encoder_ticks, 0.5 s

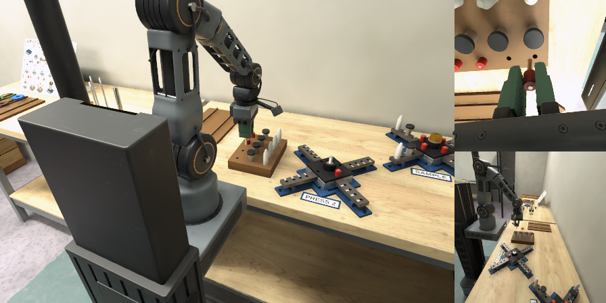R joints 8 -4 138 1 46 74, 337 -35 996, 0 1 -100, -99 -13 0, 15. Torso joints 515. Base. Camera -430 -374 1465, 74 40 -54, 45 -89 -5
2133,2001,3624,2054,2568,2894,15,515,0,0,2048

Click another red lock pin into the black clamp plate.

2384,2124,3438,2045,2633,2446,9,515,0,0,2048
